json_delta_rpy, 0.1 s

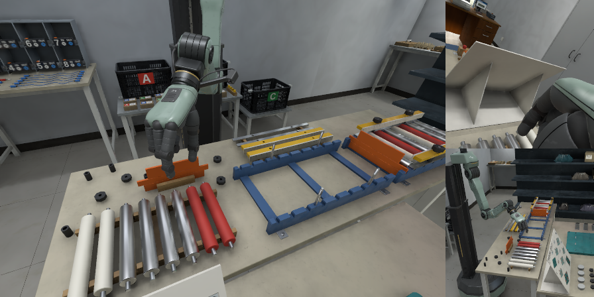R 602 -326 203, 25 -9 -96, 60 -77 23, 42, tips 20 12 149, 20 94 150, 8 53 90, -13 48 80. Base. Camera 937 -402 487, -71 38 -59, 46 89 2

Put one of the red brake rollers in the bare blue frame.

{"arm": {"position": {"x": 3.1, "y": 9.0, "z": -13.7}, "rotation": {"roll": 0.1, "pitch": -1.2, "yaw": -4.6}, "grip": 0.25, "thumb": {"thumb_x": 0.0, "thumb_y": 3.2, "thumb_z": -0.1}}}
